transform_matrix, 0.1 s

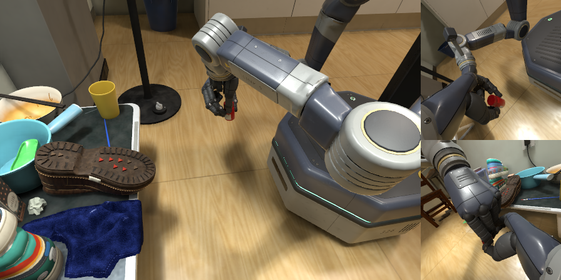R 445 -50 363, -28 79 -54, 94 33 0, 20, tips 17 29 124, 23 65 126, 7 62 125, -10 43 56, -22 42 50. L 443 -44 391, -7 8 -99, 31 95 5, 22, tips 16 -21 124, 16 -71 125, 6 -44 67, -10 -42 58, -22 -41 52. Camera 603 472 794, -15 -68 -71, -98 18 3
right matrix: -0.183 0.942 -0.280 0.445 0.511 0.334 0.792 -0.050 0.840 0.002 -0.543 0.363; gripper: 0.020; thumb: 0.017 0.029 0.124; index: 0.023 0.065 0.126; middle: 0.007 0.062 0.125; ring: -0.010 0.043 0.056; little: -0.022 0.042 0.050
left matrix: -0.948 0.310 -0.070 0.443 0.305 0.949 0.077 -0.044 0.091 0.051 -0.995 0.391; gripper: 0.022; thumb: 0.016 -0.021 0.124; index: 0.016 -0.071 0.125; middle: 0.006 -0.044 0.067; ring: -0.010 -0.042 0.058; little: -0.022 -0.041 0.052

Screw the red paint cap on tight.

right matrix: -0.183 0.943 -0.278 0.446 0.512 0.333 0.792 -0.050 0.840 0.002 -0.543 0.363; gripper: 0.005; thumb: 0.019 0.063 0.109; index: 0.021 0.045 0.119; middle: 0.006 0.046 0.117; little: -0.021 0.041 0.051
left matrix: -0.948 0.311 -0.071 0.443 0.306 0.949 0.076 -0.044 0.091 0.050 -0.995 0.390; gripper: 0.028; thumb: 0.015 -0.018 0.125; index: 0.015 -0.079 0.126; middle: 0.006 -0.044 0.073; ring: -0.010 -0.040 0.065; little: -0.021 -0.040 0.058
